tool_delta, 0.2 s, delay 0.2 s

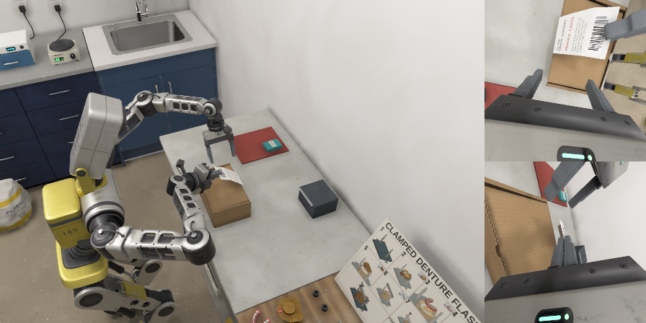R -105 1063 1081, 63 38 68, 38 -91 16, 0. L -91 1072 1187, 15 94 -31, -92 2 -39, 84. Base. Camera 1242, -1 68 73, 100 1 0

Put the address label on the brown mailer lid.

R509496495500500501499 L500500501 B500500500
